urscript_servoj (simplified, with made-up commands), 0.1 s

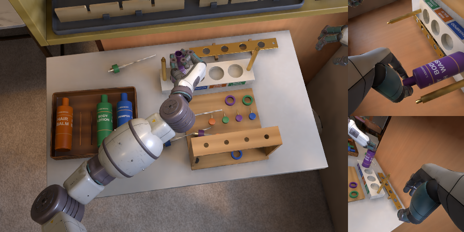R joints 115 79 -97 93 128 -40 -49, 738 -472 269, 23 21 -95, 70 64 31, 50, tips 21 23 153, 30 93 155, 6 93 154. L joints 67 27 -58 109 -9 -55 -21, 822 -7 210, 90 34 -26, -35 94 0, 6, tips 24 -41 153, 26 -78 155, 9 -56 79. Torso joints 481. Base. Camera 263 77 1195, 33 -4 -94, -13 -99 0
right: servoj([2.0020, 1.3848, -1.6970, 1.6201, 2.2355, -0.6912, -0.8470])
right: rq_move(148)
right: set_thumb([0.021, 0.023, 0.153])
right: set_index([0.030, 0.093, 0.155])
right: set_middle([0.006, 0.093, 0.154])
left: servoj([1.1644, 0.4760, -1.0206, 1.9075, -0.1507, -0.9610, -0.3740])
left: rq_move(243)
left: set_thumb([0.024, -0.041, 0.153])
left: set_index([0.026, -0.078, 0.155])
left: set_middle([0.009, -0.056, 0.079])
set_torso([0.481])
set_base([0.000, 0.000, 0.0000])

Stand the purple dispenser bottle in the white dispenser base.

right: rq_move(147)
right: set_thumb([0.021, 0.022, 0.153])
right: set_middle([0.006, 0.092, 0.154])
left: rq_move(255)
left: set_thumb([0.026, -0.058, 0.148])
left: set_index([0.027, -0.059, 0.149])
